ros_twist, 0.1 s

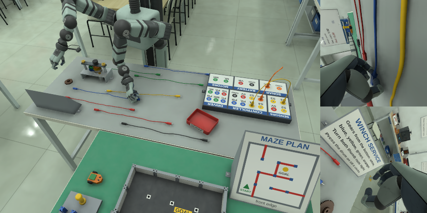R 577 -210 184, 2 -34 -94, 100 5 0, 14, tips 15 21 90, 14 58 91, 5 37 62, -9 34 55. L 439 248 1, -19 67 -72, -96 -27 0, 2, tips 15 -28 89, 16 -48 90, 5 -36 60, -9 -34 53. Base. Camera 1129 897 925, -56 -40 -73, -53 85 -5

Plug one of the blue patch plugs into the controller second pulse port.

right_twist: {linear: {x: 0.000, y: 0.000, z: 0.000}, angular: {x: 0.00, y: 0.00, z: 0.00}}
right_gripper: {position: 0.014}
right_thumb: {thumb_x: 0.000, thumb_y: 0.000, thumb_z: 0.000}
right_index: {index_x: 0.000, index_y: 0.000, index_z: 0.000}
right_middle: {middle_x: 0.000, middle_y: 0.000, middle_z: 0.000}
right_ring: {ring_x: 0.000, ring_y: 0.000, ring_z: 0.000}
left_twist: {linear: {x: 0.006, y: -0.008, z: 0.042}, angular: {x: 0.00, y: 0.00, z: 0.00}}
left_gripper: {position: 0.000}
left_thumb: {thumb_x: 0.000, thumb_y: 0.000, thumb_z: 0.000}
left_index: {index_x: -0.001, index_y: 0.009, index_z: 0.008}
left_middle: {middle_x: 0.000, middle_y: 0.000, middle_z: -0.013}
left_ring: {ring_x: 0.000, ring_y: 0.000, ring_z: 0.000}
cmd_vel: {linear: {x: 0.000, y: 0.000}, angular: {z: 0.00}}
